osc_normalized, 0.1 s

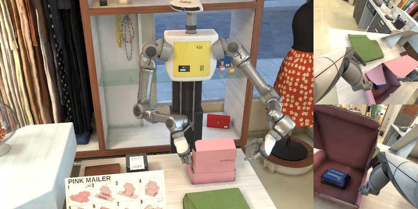R 511 -42 92, -1 34 -94, 100 -1 -1, 37, tips 13 14 134, 16 89 136, 6 47 80, -11 43 72. L 572 233 189, -39 -75 -54, -90 17 41, 37, tips 13 -14 134, 16 -88 135, 7 -47 81, -11 -44 71. Base. Camera 1850 -230 1118, -89 1 -45, 2 100 -3

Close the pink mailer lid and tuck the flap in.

[0.000, 0.000, 0.000, 0.000, 0.000, 0.000, 0.57, 0.000, 0.000, 0.000, 0.000, 0.000, 0.000, 0.000, 0.000, 0.000, 0.000, 0.000, 0.000, 0.007, 0.004, 0.027, -0.001, 0.106, 0.014, 0.28, 0.000, 0.000, 0.000, 0.000, 0.000, 0.000, 0.000, 0.000, 0.000, 0.000, 0.000, 0.000, 0.000, 0.000, 0.000]
